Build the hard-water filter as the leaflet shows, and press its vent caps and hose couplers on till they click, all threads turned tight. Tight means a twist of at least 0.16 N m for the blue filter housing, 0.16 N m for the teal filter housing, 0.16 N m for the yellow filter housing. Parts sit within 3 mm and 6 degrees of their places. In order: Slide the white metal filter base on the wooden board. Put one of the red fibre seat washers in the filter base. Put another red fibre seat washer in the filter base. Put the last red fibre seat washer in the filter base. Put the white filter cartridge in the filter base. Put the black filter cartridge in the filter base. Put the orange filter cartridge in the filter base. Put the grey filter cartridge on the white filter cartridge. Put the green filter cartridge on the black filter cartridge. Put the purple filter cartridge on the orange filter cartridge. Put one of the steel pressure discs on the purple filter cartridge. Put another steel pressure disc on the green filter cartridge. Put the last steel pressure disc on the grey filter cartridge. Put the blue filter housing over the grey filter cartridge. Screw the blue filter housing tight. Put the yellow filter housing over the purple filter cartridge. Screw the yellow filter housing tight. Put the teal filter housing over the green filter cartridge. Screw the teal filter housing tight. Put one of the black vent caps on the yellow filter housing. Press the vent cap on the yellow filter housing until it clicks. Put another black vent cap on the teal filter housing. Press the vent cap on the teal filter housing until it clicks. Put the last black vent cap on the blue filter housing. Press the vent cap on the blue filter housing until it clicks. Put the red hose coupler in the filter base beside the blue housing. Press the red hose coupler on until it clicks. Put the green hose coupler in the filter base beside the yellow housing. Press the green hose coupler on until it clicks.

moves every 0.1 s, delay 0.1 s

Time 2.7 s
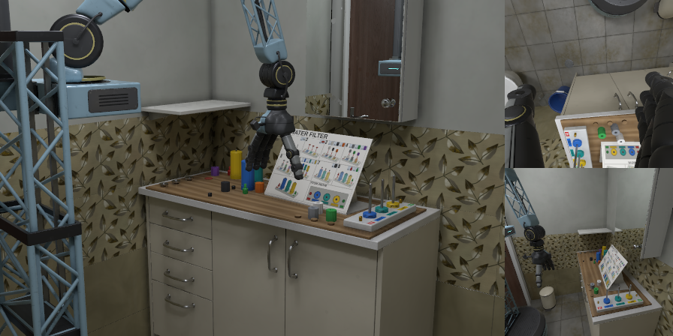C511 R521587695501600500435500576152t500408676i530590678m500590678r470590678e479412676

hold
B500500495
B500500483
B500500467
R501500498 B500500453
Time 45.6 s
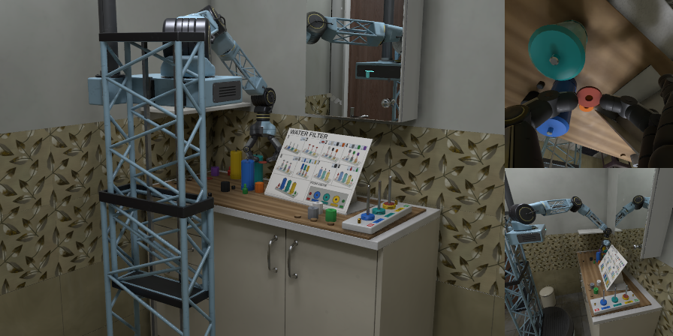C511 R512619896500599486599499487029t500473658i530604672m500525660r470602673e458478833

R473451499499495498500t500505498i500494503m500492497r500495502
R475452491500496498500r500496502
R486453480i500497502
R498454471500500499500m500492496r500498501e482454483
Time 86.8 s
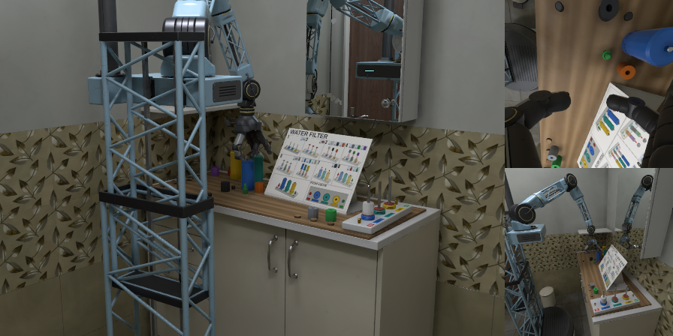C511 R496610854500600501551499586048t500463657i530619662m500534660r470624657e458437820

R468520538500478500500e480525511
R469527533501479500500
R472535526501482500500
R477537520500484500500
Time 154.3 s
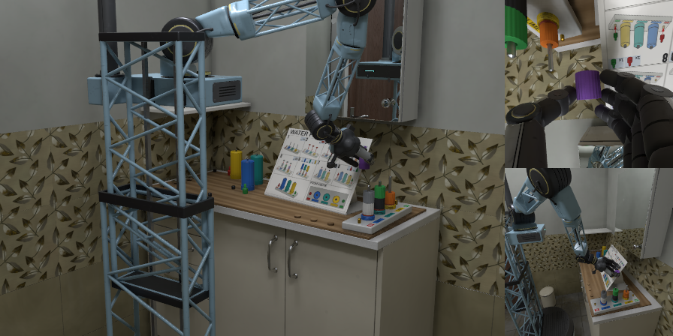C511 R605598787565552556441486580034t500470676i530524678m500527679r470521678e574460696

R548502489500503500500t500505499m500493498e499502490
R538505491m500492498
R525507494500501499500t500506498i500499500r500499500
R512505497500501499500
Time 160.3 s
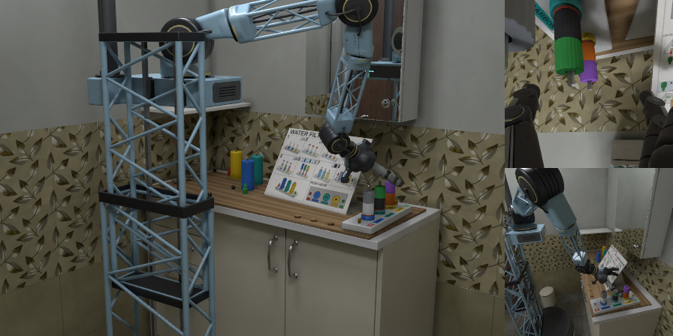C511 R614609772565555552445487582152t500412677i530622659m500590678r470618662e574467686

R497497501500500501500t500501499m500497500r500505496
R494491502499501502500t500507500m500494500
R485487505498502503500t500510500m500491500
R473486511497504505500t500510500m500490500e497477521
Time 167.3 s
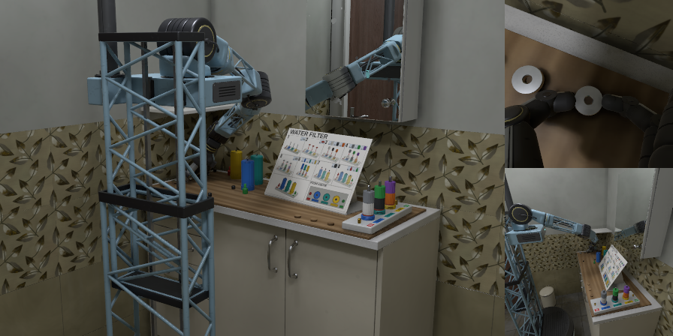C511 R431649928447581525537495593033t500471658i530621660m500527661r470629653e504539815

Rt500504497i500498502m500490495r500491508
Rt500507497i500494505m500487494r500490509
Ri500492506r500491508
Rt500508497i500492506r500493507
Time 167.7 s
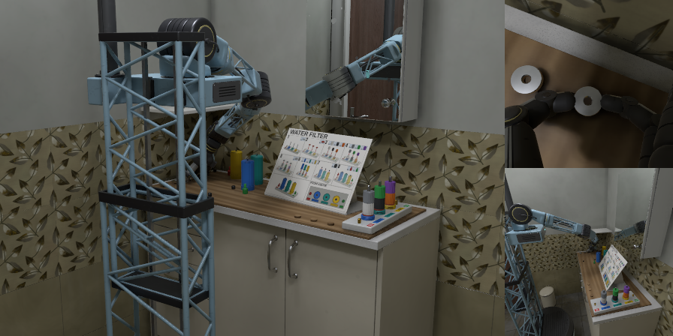C511 R431649928447581525537495593032t500470657i530619662m500525659r470628654e504539815

Ri500494505m500488496
Ri500493504
R498502498i500496503
R502498495
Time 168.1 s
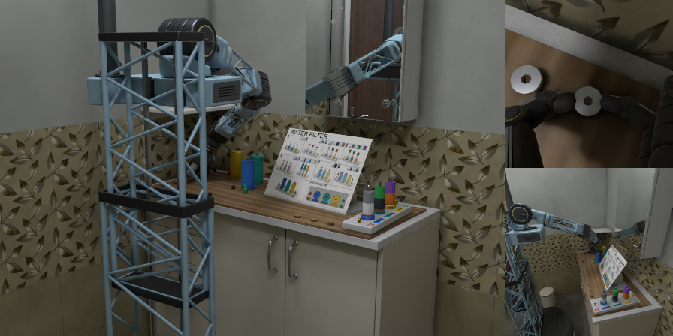C511 R431649928447581526537494593031t500470657i530610669m500525659r470628654e504539815

R507492490498500502500
R512485479498503502500r500492508
R515480469498506501500r500492507
R517479461499507501500r500492507e546460486
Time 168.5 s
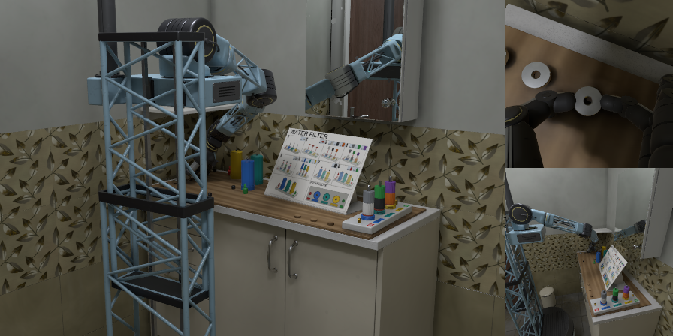C511 R433646924447581526538496592031t500470657i530607671m500525660r470622660e512536813

R516483456499508501500r500490508e543457484
R515486456499508500500r500491507e536459485
R513487459499508500500e529465486
R512488462500507500500e524467487
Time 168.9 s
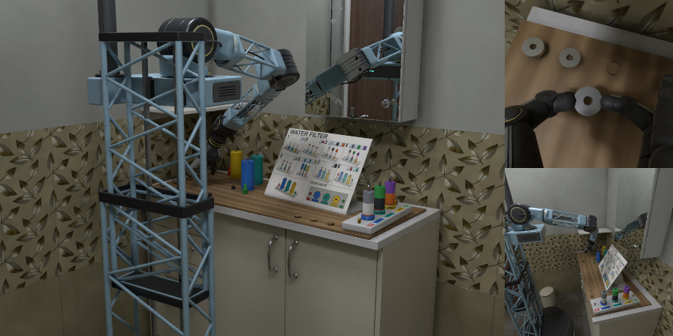C511 R440638907450581532549496587031t500471657i530608671m500525660r470611668e529517807

R510490468500506500500e516468491
R508492474499505500500t500507498m500490496
R506494477499504501500t500507497m500489495e509481494
R505495477499504501500t500508497m500488495e517498485
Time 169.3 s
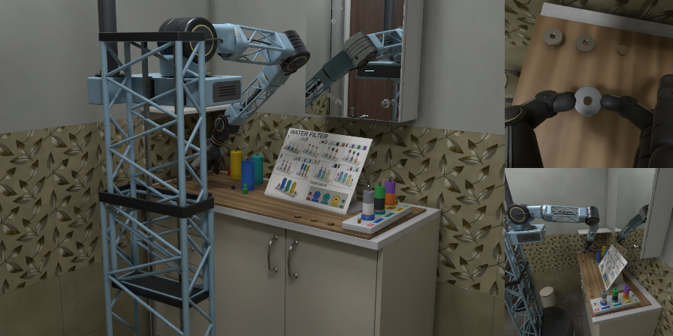C511 R445634894454581537558495582031t500470658i530608671m500525660r470606672e535502804

R507494476499504500500e527515473
R509490471500505500500t500505498m500492497e534523462
R510489466500507500500t500503499m500495499e535520458
R512487461500508500500m500494498e531511460
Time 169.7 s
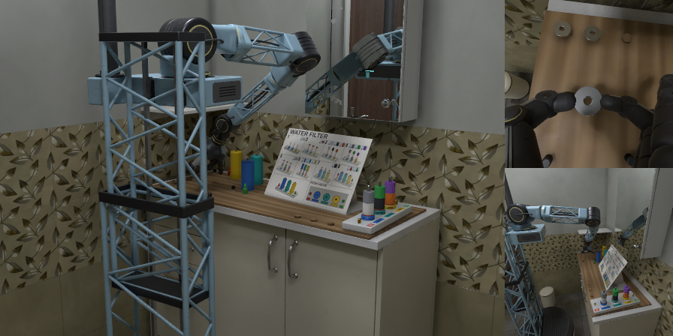C511 R448631883456581540563496578031t500470658i530608671m500525660r470606672e546506793

R515487455500509500500t500504498m500493497e529502460
R520486452501510500500t500505498m500491496e529499456
R528486453501511500500t500506498m500490496
R535487458500511500500t500507497m500489495
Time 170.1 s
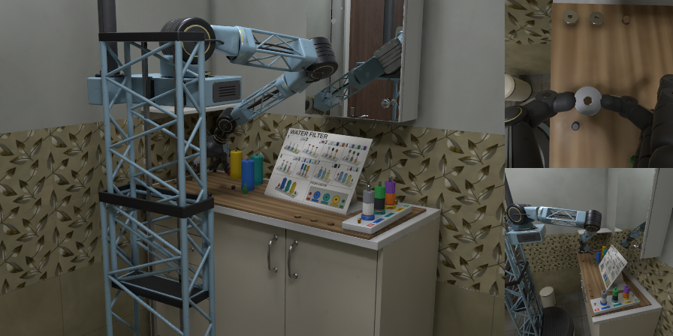C511 R455625865463580546573495568032t500470658i530608671m500526660r470606672e560510774

R540488464499510500500t500508497m500488495e526500443
R544490468499509500500
R547491471500509500500
R548492472500509500500e516487447
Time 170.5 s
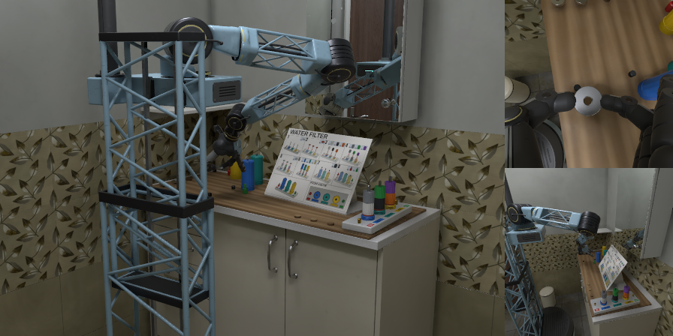C511 R471620849470580552583495556031t500471657i530608671m500525660r470606672e571510749

R549492472500508499500t500507497e513486447
R549492473499508499500t500504498m500493497e511483448
R548492473499509500500t500503499m500494498
R549492473500509500500m500495498
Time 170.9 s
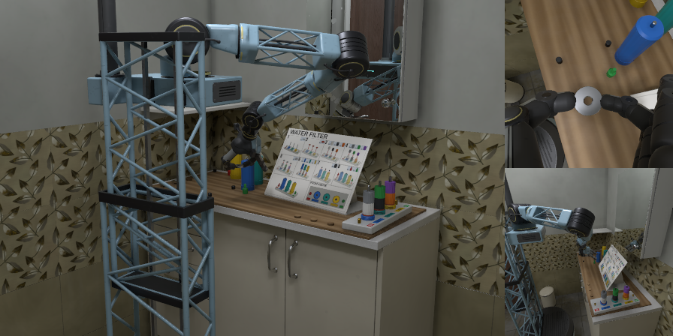C511 R492616837477580555589494545032t500471657i530608671m500525660r470606672e578504726

R548492473500509500500e503482449
R548492473500509500500
R548492473500509500500
R549492473500509499500e496478457
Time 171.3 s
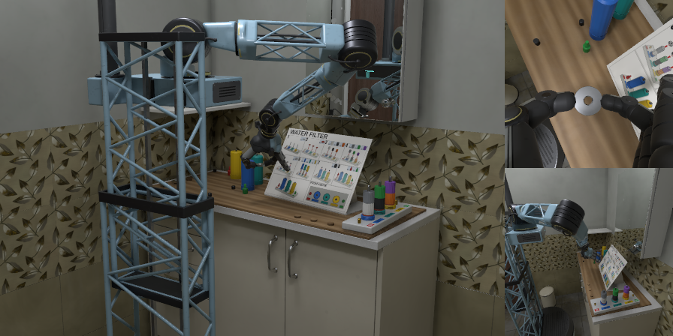C511 R513613825485580558594495533032t500470658i530608671m500526660r470606672e579497705

R549492473500509500500e494479458
R549492473500509500500e493477461
R549492473500509499500e492476464
R548492474500509499500e491477468
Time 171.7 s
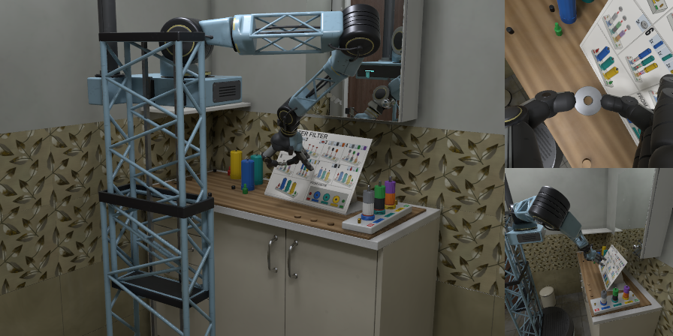C511 R534609814493580559598494520032t500470658i530608671m500526660r470606672e577487687

R548491474500509500500e490477470
R548491473499509500500e489478473
R549492473499509499500e489479476
R549492474500509499500e490476481
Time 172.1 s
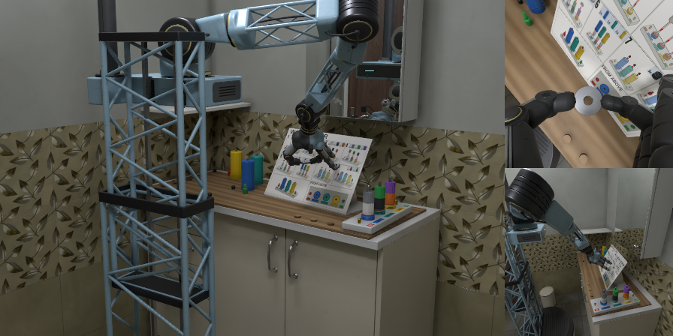C511 R555606802501580559600494507032t500470658i530608671m500526660r470606672e573477674

R549493475500509500500e491477486
R550495477500508500500
R552496481500507499500
R554497484500507499500
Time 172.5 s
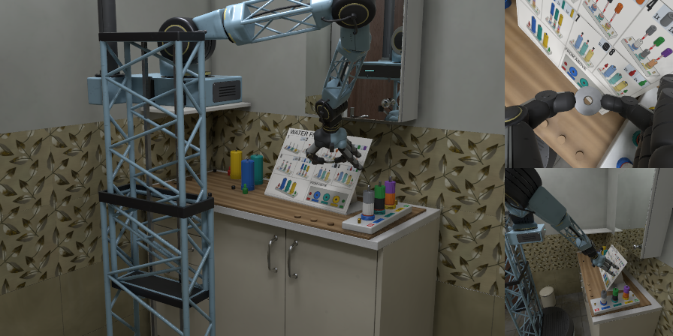C511 R576603792508580559600494494032t500470658i530608671m500526660r470606672e569467668

R554500488499506500500
R555503491499505500500
R556506495500504500500t500504498m500493497
R555509495500504500500t500503499m500494498
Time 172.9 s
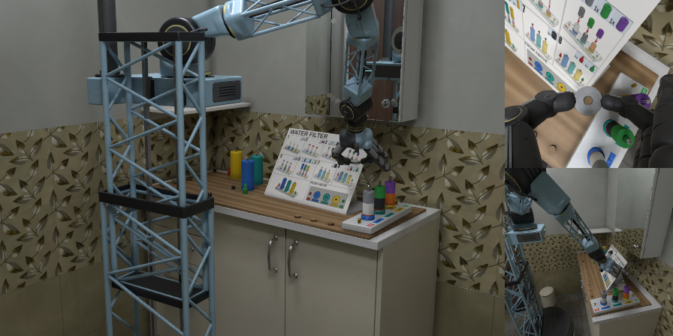C511 R599603786513581558599494486032t500470658i530608671m500526660r470606672e569458676

R553510496499503500500t500504499m500493498
R547511498499502500500t500505498m500492497
R535513500499502500500t500506498m500490496
R522513499t500507497m500489495e505510517
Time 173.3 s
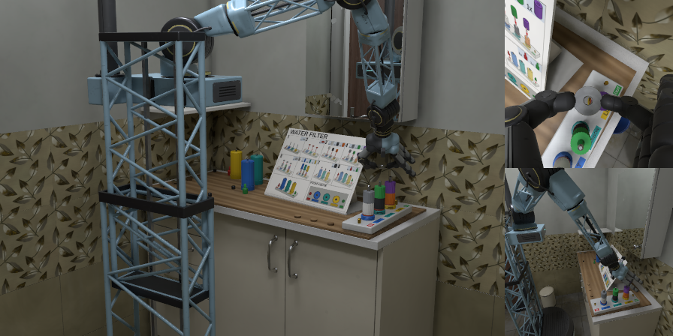C511 R622606784515581557598495482032t500470658i530608671m500526660r470606672e572455692

R510507499m500488495e502505506
Re501503500
Rt500506498m500490496
Rt500504499m500494498
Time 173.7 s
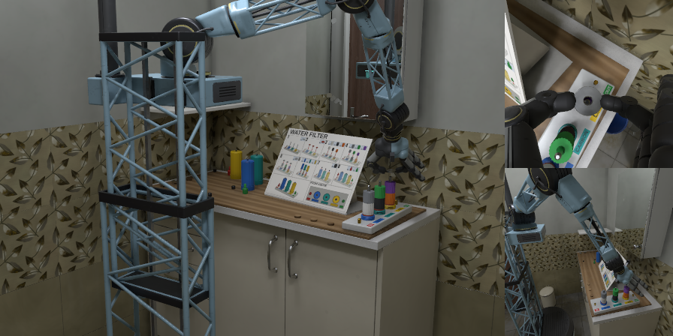C511 R628610784515581557598495481031t500470657i530608671m500525660r470606672e573458697

R500502499t500503499m500495498
R500509499
R500514499
R500516499
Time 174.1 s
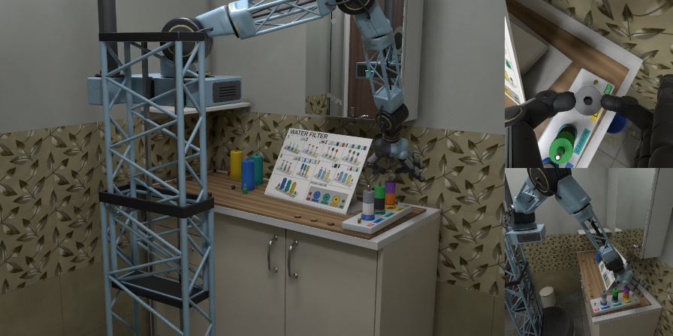C511 R628611784516581556598494481032t500470658i530608671m500526660r470606672e573460697

R501514499
R500512500
R499508500
R499504500
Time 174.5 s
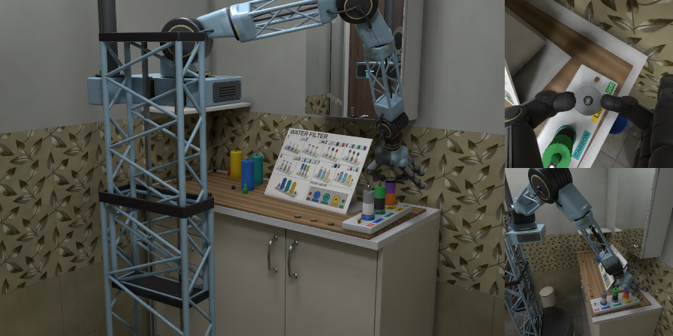C511 R628618784515581556598495481032t500470658i530608671m500526660r470606672e575466696

hold
hold
Rm500495498
R500501500t500501499m500498499r500501499
Rt500499500m500500501r500501500
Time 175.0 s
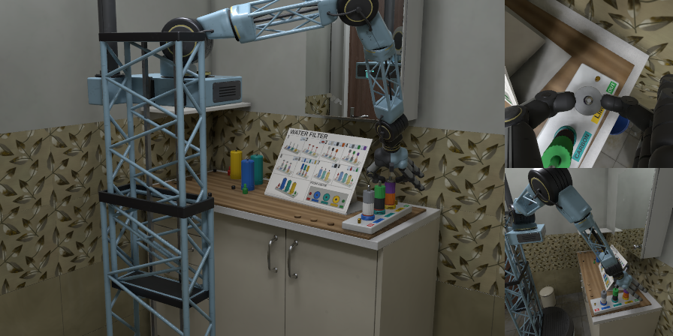C511 R628619784516581556598494481032t500470658i530608671m500526660r470606672e575467695

Rm500501500r500501500
Rt500499500
Rt500499500m500501499
Rt500497500m500502499
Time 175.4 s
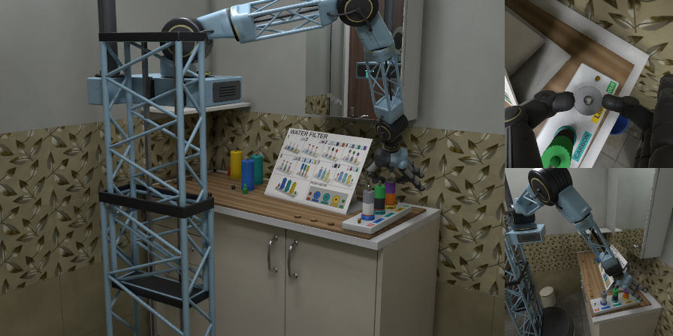C511 R628619784516581556598494481035t500469658i530608671m500528660r470606672e575467695

Rt500493501i500504497m500507500r500505497
Ri500508495r500512491
Rt500496500i500506496r500510493
R500499501t500499500i500511491r500509493
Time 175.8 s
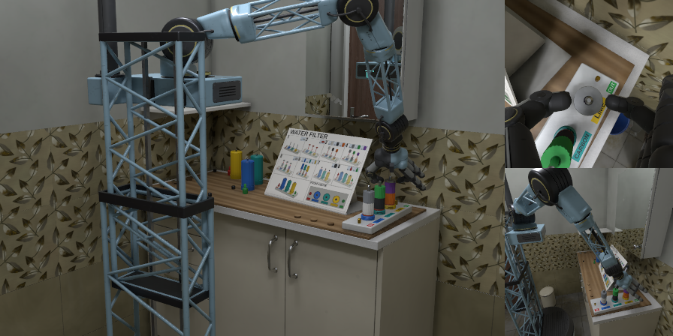C511 R628619784516581556598494481047t500463658i530611668m500533660r470612667e575467695

R499493501500501500500i500509492r500510492
R496485502499502500500i500509492r500505495
R488476504497504501500i500506495r500507493
R478471508495506501500i500504497r500504496
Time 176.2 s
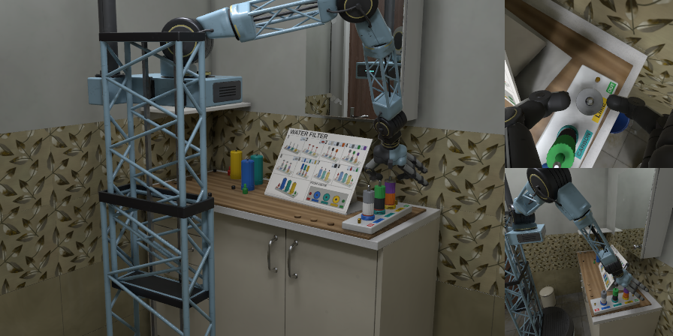C511 R627615784517582555598494479048t500463658i530622659m500534660r470621661e575464695

R464476513493509501500
R454484516492510502500
R449493518491511503500e498492504
R449498521491511503500e501500510
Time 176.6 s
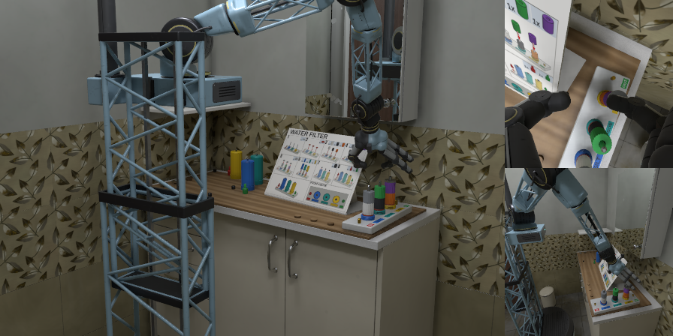C511 R611606790522587544594494466048t500463658i530625657m500535660r470624657e571453696

R448501523492511504500
R449502524492512504500
R449503525492512504500e503502538
R449503526492511504500e502503542
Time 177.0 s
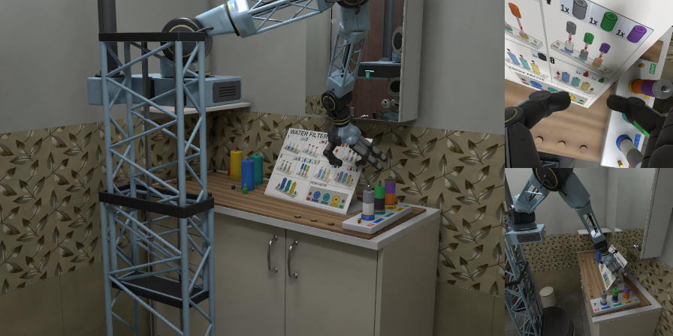C511 R589606799524592530587494451048t500463658i530625657m500535660r470624657e572453702

R450504526492510504500e500503547
R451504527492510505500e498505550
R453505529492509506500e497507550
R454506530493509506500e496510549
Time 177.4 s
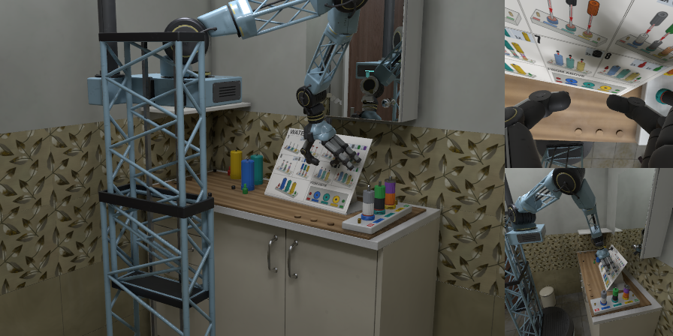C511 R568608809522596516578493438048t500463658i530625657m500535660r470624657e572455721

R454506530493509506500e495512548
R454506530493509506500e494516546
R454506531494508506500
R454507531494508506500
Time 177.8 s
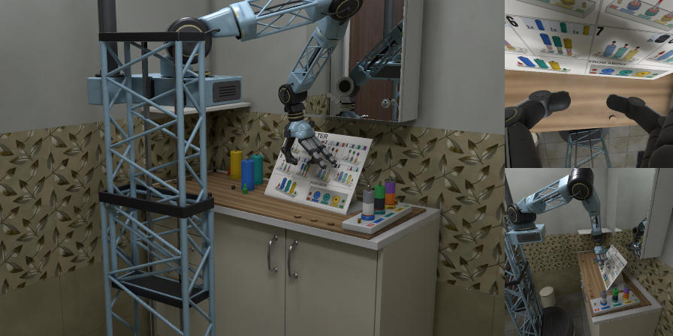C511 R549611822515599504570493429048t500463658i530625657m500535660r470624657e570460741

R454506530494509506500
R455505530495509507500e491522536
R455506530495509507500e490525535
R456507529495508507500e489525534
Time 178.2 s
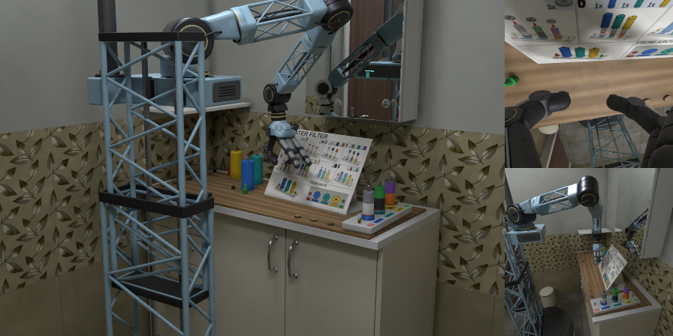C511 R529613835505600495561493421048t500463658i530625657m500535660r470624657e566468758

R455507530495508507500e487524534
R454506530496509507500e487525531
R455506529496509508500
R456507529496509508500
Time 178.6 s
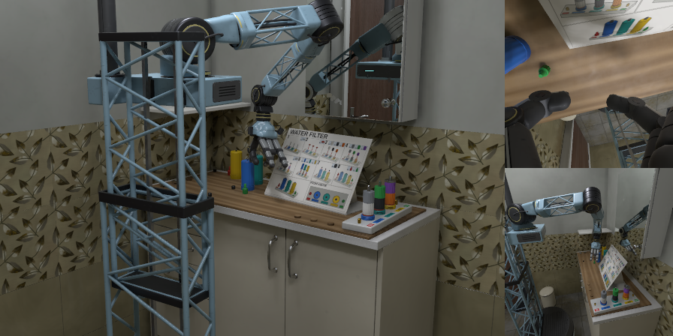C511 R509616847494599488551492414048t500463658i530625657m500535660r470624657e560478773

R456507530497509508500
R456507531497509508500
R457508532497509508500
R458509532498510508500
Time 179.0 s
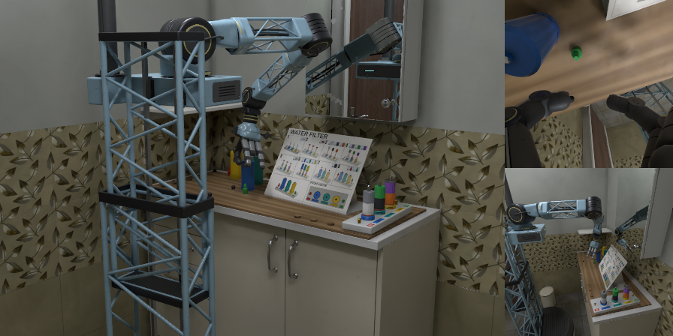C511 R490619860481597483539492408048t500463658i530625657m500535660r470624657e553489785

R458510533498510508500
R459510533498510509500
R459511533499510509500
R459511533499510509500
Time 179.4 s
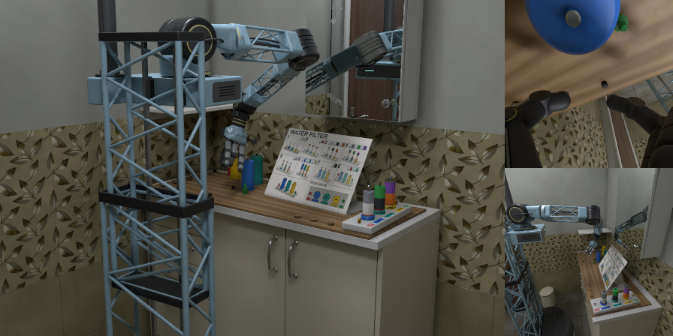C511 R472623874467593483526492404048t500463658i530625657m500535660r470624657e544502796

R459511533500511509500
R460512533500511509500
R460514532500511509500
R460516532501512509500
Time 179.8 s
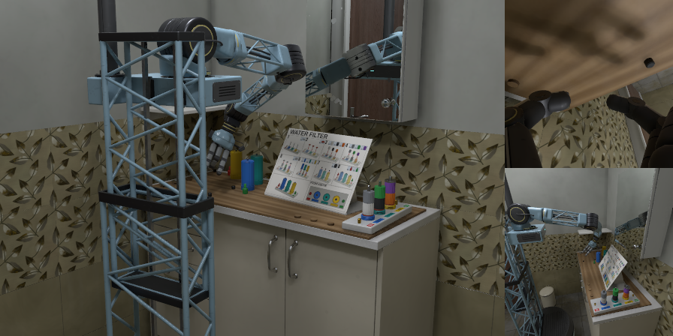C511 R454628888453587487513492401048t500463658i530625657m500535660r470624657e534515803

R460517532501512509500
R460516531502512509500
R462514529502510509500
R465511526502509507500
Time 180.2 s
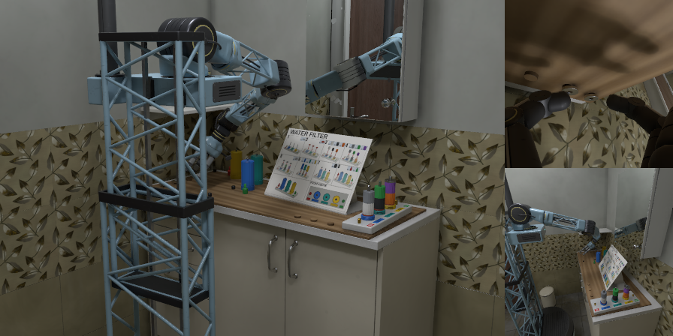C511 R437635902441581496497493400048t500463658i530625657m500535660r470624657e522529809

R471509521502506505500
R478508515502504503500
R489505508
R497501503
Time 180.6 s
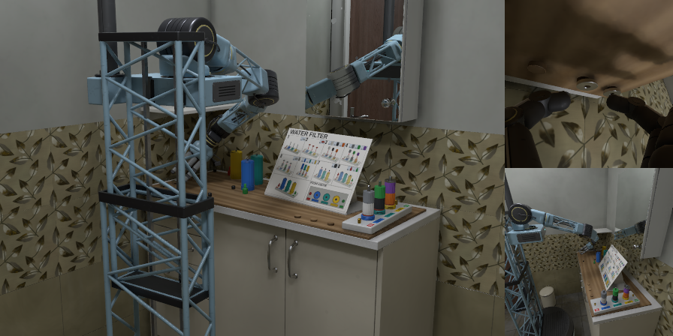C511 R425639910436577501490494401048t500463658i530625657m500535660r470624657e511537812

hold
hold
hold
R493507499
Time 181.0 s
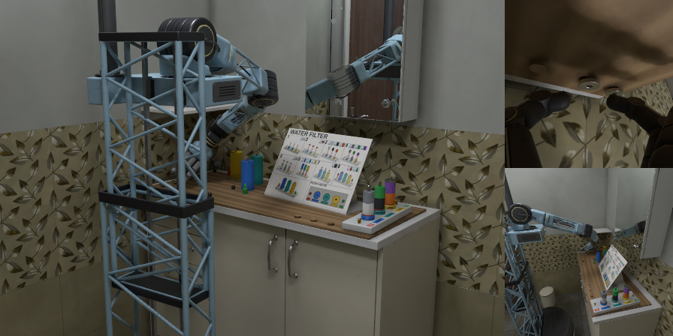C511 R425639910436577502490494401048t500463658i530625657m500535660r470624657e511537812

R486515499
R482521499e484510503
R484520500502500500500e486505505
R489516500503500501500e490501504
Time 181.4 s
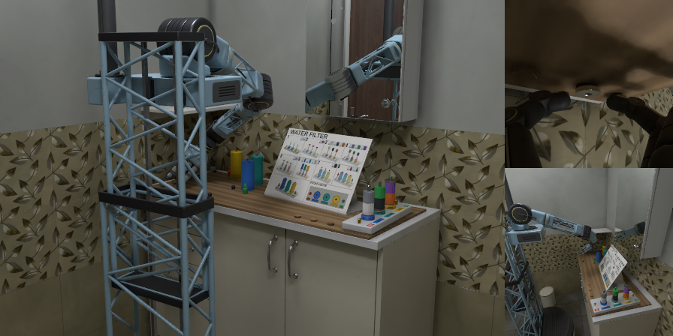C511 R419646910436576502490495401048t500463658i530625657m500535660r470624657e506541813

R494511500503501501500i500501499e496500502
R496509499i500497503
Ri500495505
R497505498i500493507
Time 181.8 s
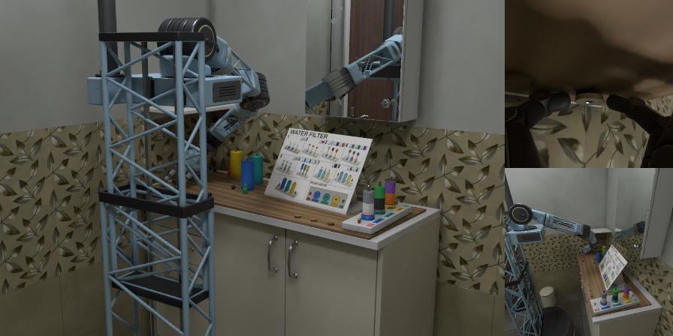C511 R417648910435576503490495401048t500463658i530630651m500535660r470624657e502540815

Ri500492507
Rt500501500i500493506m500498500
R497505498504500500500t500505500i500495505m500495500
R496505498t500508500m500492500
